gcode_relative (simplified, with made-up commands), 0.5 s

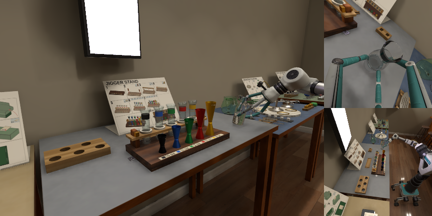R 516 -640 66, 75 14 -65, 18 -98 -1, 54, tips 0 -43 200, 21 18 201, -25 16 202. Base. Camera 145 302 308, 71 -67 -21, -69 -73 -3

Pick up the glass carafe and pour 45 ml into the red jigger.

G91 G1 X-47.5 Y64.8 Z40.2 A6.6 B8.5 C-2.9 S36.0
M100 (thumb) 0.0 -14.0 1.4
M100 (index) 1.0 -0.4 0.6
M100 (middle) -0.5 1.6 0.3
